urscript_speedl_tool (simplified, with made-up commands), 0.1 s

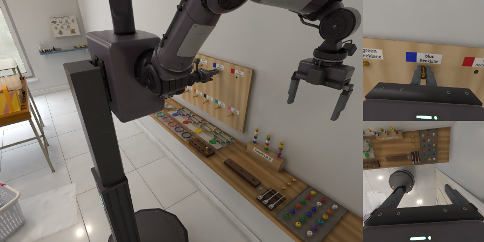R 355 271 516, 0 100 0, 56 0 -83, 110. L 200 395 1232, 82 -1 57, 57 0 -82, 11. Base. Camera 793, -1 51 86, 100 2 0

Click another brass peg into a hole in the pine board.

right: speedl(in_tool([0.000, 0.000, 0.000, 0.00, 0.00, 0.00]), a=5)
right: rq_move(0)
left: speedl(in_tool([0.000, 0.000, 0.000, 0.00, 0.00, 0.00]), a=5)
left: rq_move(199)
set_base([-0.004, 0.000, 0.00])
